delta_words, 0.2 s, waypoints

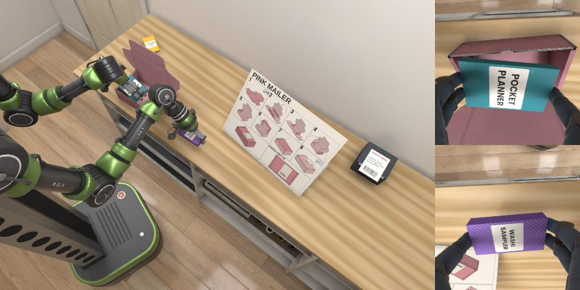R -98 990 571, 9 99 12, -81 0 59, 90, tips 0 -53 145, 12 54 146, -12 54 147. L -349 981 789, 27 94 22, -69 3 72, 110, tips 0 63 146, 12 -64 147, -12 -63 147. Base. Camera 1117, 0 88 47, 100 0 0

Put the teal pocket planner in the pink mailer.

R right 1 near 1 tipaway 0 close 15t500516500i500485500m500486501 L right 9 down 6 away 9 tipnear 1 ccw 1 tipleft 1 close 15t500486502i500506501m500518502 B500499500
